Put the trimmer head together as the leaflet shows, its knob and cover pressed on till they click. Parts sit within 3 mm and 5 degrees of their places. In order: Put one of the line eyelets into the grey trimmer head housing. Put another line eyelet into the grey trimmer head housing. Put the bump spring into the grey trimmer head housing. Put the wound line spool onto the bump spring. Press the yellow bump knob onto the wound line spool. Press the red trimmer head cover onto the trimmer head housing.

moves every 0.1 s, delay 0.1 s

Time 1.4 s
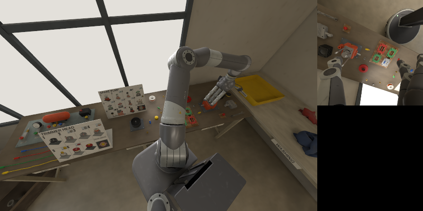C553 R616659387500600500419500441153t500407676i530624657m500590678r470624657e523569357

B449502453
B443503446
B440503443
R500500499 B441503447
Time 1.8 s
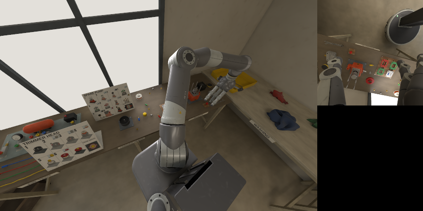C553 R616659387500600500419500442153t500407676i530624657m500590678r470624657e521569359

B446503450
B454502457
B465501469
B478501481
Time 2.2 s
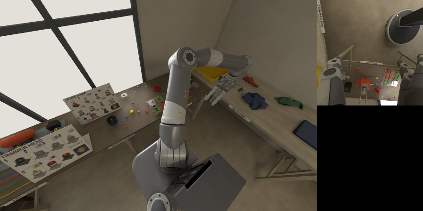C553 R616659387500600500419500442153t500407676i530624657m500590678r470624657e522569359

R497500502 B493500491
R497500503 B507500493
B521500486
B534500475
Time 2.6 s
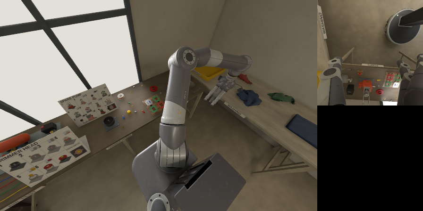C553 R616658388500600500419500441153t500407676i530624657m500590678r470624657e525568356

R500500500 B545499467
B554498460
R500500501 B559498457
B561498457
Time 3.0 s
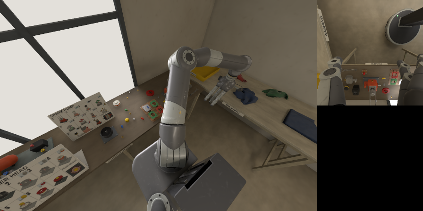C553 R616658387500600500419500442153t500407676i530624657m500590678r470624657e525568354

B560498458
R501500499 B556498460
B550498465
B540499472
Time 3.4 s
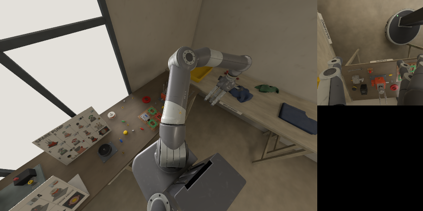C553 R616659387500600500419500442153t500407676i530624657m500590678r470624657e525569354

R500500499 B527499482
R499500499 B514500491
hold
hold
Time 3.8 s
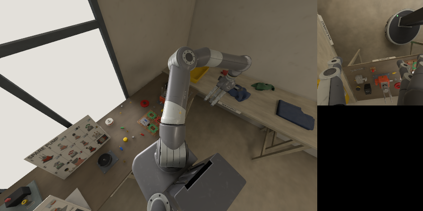C553 R616659387500600500419500442153t500407676i530624657m500590678r470624657e525569356

hold
hold
hold
hold
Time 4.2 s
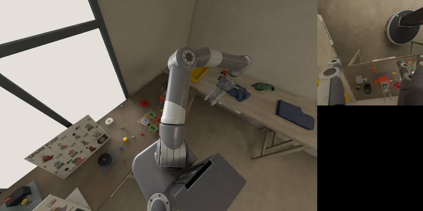C553 R616659387500600500419500442153t500407676i530624657m500590678r470624657e524569357

hold
R490502501t500505500m500495500
R479505503500499500500t500512500m500488500
R469507506500496500500t500511500m500489500
R462509507499493500500t500510499m500490499
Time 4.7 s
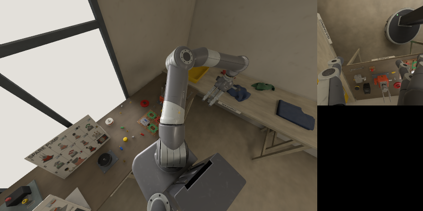C553 R611660388500600500419500441148t500413677i530624657m500584679r470624657e520568357

R453512508499489499500t500508499m500490499
R446514509499486499500t500507500m500489500
R442514509499484500500t500506500m500488500
R442515509499483500500t500507500m500488500
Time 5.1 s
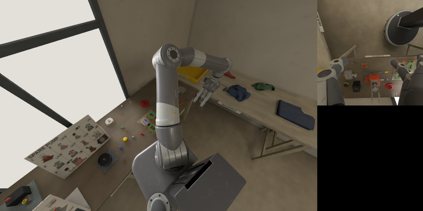C553 R592665391501600500430500429122t500424676i530624657m500570678r470624657e505565354

R442515510499482500500t500507500m500488500
R442515510499481499500t500508499m500488500
R442516510499480499500t500508499m500488500
R441516510499480499500t500509500m500488500
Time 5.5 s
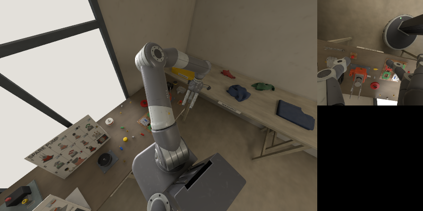C553 R566672396503600499452500412100t500432676i530624657m500555678r470624657e488562349

R442516510499479499500t500509500m500488500
R442516510499478499500t500510500m500488500
R442516510499478499500t500510500m500488500
R442516510499478499500t500510500m500488500
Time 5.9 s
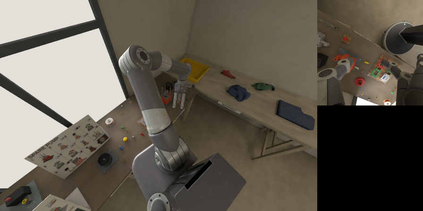C553 R540679401505600499482500402076t500442676i530624657m500541678r470624657e474561342

R442516510500477499500t500512500m500488500
R442515510500476499500t500512500m500489500
R442515510500476499500t500512500m500495500
R441514511500477499500t500512500m500496500e484503490
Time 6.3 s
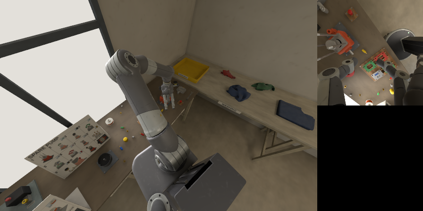C553 R515686405508600500518499402049t500454676i530624657m500526678r470624657e464563337

R441514511501477499500t500512500e485504491
R442513510501476500500t500512500e484507491
R442513510501476500500t500503499m500495498e484509492
R441512511501477499500t500512496i500496504m500480492r500496504e484510493
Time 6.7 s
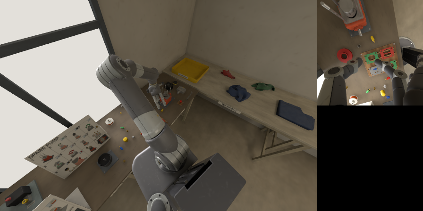C553 R489692410509600503552498415032t500468676i530624657m500523678r470624657e456566332

R441512510501478499500t500505500i500501500m500501500r500501500
R441512510501477499500t500503501
R442513510501478500500t500498501i500501499m500507503r500501499
R442513510502479500500t500501501i500501499m500504502r500501499
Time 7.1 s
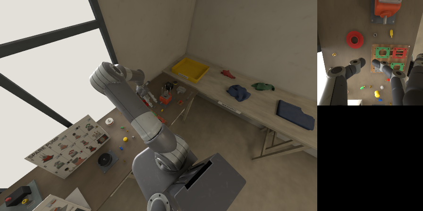C553 R463698415509599507578497438020t500475675i530624658m500518677r470624658e449571330

R442513510502479500500m500502501
R441514510501479500500i500502498r500502498
R443515511501481500500
R444517511502482500500
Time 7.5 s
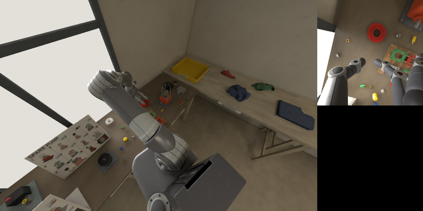C553 R437704420507599511594497467023t500475676i530623658m500522678r470623658e443580331

R443518510502483501500
R444520510502484501500
R449523510501485501500
R456525509501488501500
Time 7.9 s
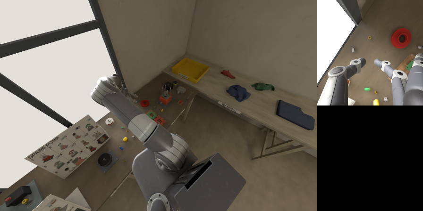C553 R412712424504599514600497492023t500476676i530623659m500522678r470623659e438595333

R466525507501492501500
R475524505501495501500
R486520504501497501500
R495516503r500503497
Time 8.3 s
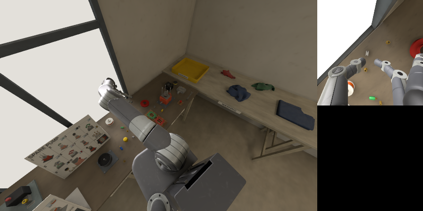C553 R396723427503599515600496507023t500476676i530623659m500522678r470623659e437613338

R499508501i500503497
hold
hold
hold
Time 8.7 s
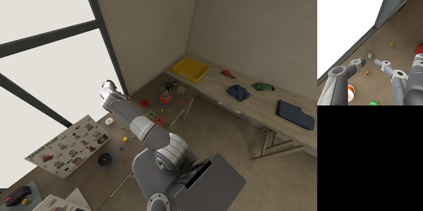C553 R394727428502599516600497508023t500476676i530623659m500522678r470622659e437617339

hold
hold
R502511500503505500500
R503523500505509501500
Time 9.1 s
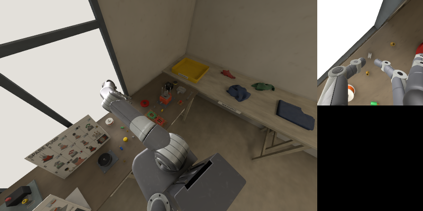C553 R394727428502599516600497507023t500476676i530622659m500522678r470622659e437617339

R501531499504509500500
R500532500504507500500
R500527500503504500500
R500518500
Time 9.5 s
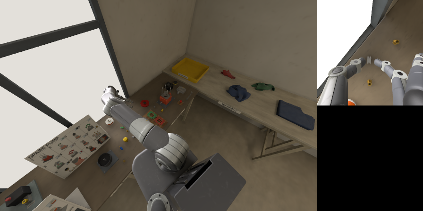C553 R395741428504597522600497494023t500476676i530622659m500522678r470622659e436626337

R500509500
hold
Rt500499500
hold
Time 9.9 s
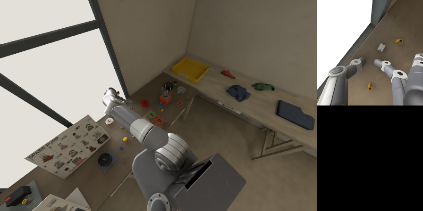C553 R394744428504597523600498494023t500476676i530622659m500522678r470622659e436630337

R501500500500501500500
R501490500500504500500
R501479500501507501500
R502477502502509501500
R506483506503510501500
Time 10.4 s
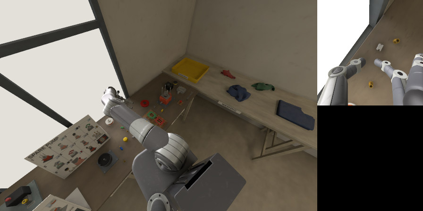C553 R395739428504597523599499488023t500476676i530622659m500522678r470622659e435625336

R513491515503511501500
R518497521503513501500
R518502520503511501500
R513507515502508501500
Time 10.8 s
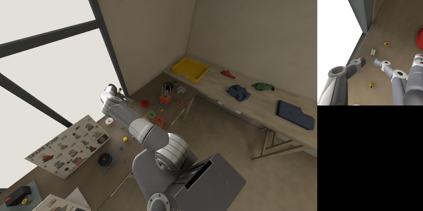C553 R400734434507596527596501471023t500476676i530622659m500522678r470622659e435624336

R506515508501505500500
R503521503
R501519501501500500500
R500514500
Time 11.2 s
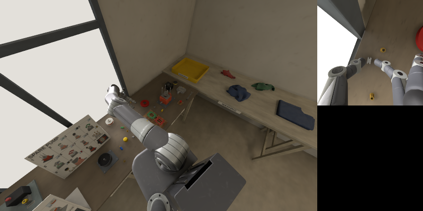C553 R404740438509596527593502463023t500476676i530622659m500522678r470622659e439631340

R500507500
hold
R500502500
hold
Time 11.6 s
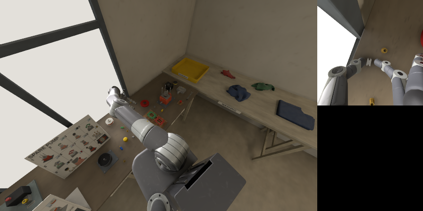C553 R404744438509596528593502463023t500476676i530622659m500522678r470622659e439634340

Rt500504500i500502498m500497500r500502498
Rm500496500
Rt500505500
Rt500505500m500496500
Rm500496500
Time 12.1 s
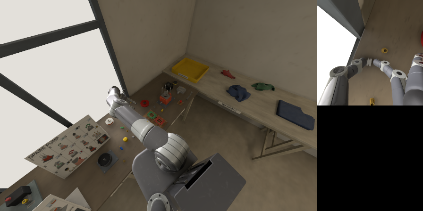C553 R403744438508596528593503463016t500479676i530621660m500519678r470621660e439634340

Rt500505500m500496500
Rt500505500m500496500
Rt500505500m500496500
Rt500503498m500495498
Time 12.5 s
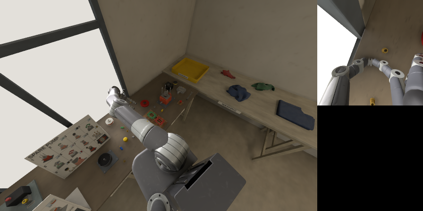C553 R403744438508596529593503463010t500482676i530621660m500515678r470621660e439634340

Rt500506497i500499501m500489495r500499501
Rt500509496i500495504m500484493r500495504
Ri500492506m500486494r500492506
Rt500510496i500492506m500486494r500492506
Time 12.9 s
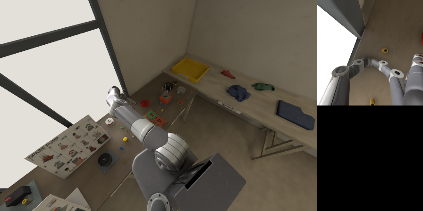C553 R403744438508596528593503463007t500483675i530618663m500513677r470618663e439634340

Ri500492506r500492506
Ri500492505r500492505
R501500499
R501493496
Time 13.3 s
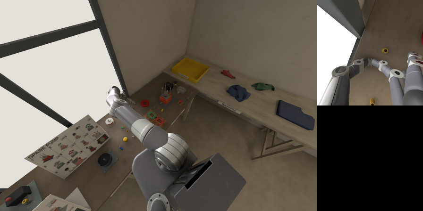C553 R403744438508596528593503463007t500483675i530607670m500514677r470609670e439634340

R500484492i500495503r500494504
R499477481500497500500t500508497i500493504m500488495r500493504
R499476470500494499500t500507498i500494503m500490496
R499478460500492499500t500506498m500491497r500498501
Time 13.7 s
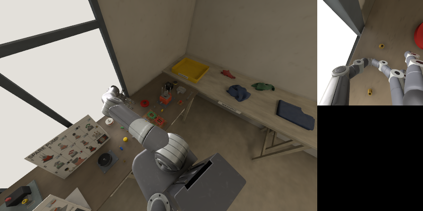C553 R403737432507596529594503466007t500483675i530601674m500514677r470602674e435624335

R500481453499490499500t500508497i500498501m500489495r500498501
R500483448499488499500t500509497i500497501m500487495
R500485444499486499500t500510496m500485494
R500487442499484498500i500497501
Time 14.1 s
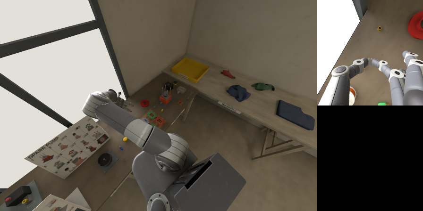C553 R403729411503596529598503483007t500484675i530597676m500514677r470599675e428602321

R500488441499484498500r500499500
R500489441500483499500
R499490442500483499500
R499490442499482498500i500499500r500497501
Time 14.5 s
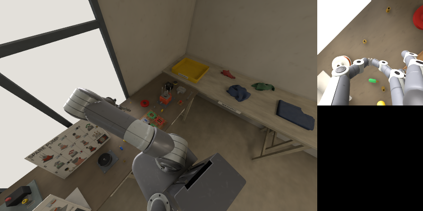C553 R403723385496595530600501509007t500484675i530595676m500514677r470598675e429582309

R499491442499482498500
R499490442499482499500
R499489442499482499500
R499488442500482499500
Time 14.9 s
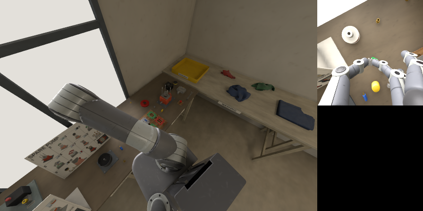C553 R402719359490596528593499536007t500484675i530594676m500514677r470595676e434569299

R498489441500483499500
R498490442500484499500
R498492442500484499500
R499495442500484499500
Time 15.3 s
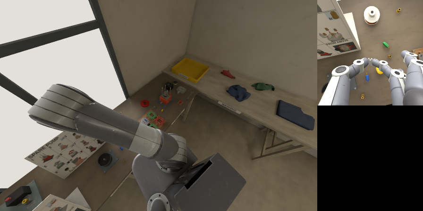C553 R401714333484595525581498559007t500484675i530594676m500514677r470595676e439559288

R499498441500485499500t500508497m500487494
R500503444499488500500t500509497m500485494
R500507449499490500500t500506498m500489496r500499500
R501512460500493500500t500505498m500491496
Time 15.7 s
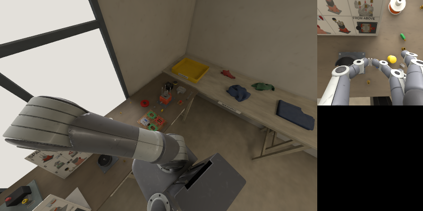C553 R400714308480596521567497575007t500484675i530594676m500514677r470595676e441555275

R501516469500495500500t500503499i500501500m500494498r500501500
R500517481i500503499r500503499
R499515492i500504498r500504498
R500509498
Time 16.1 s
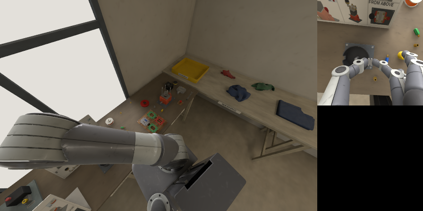C553 R400721296479595521562497579008t500483676i530596676m500514678r470596676e439559267

Ri500503499
Rr500502499
hold
hold
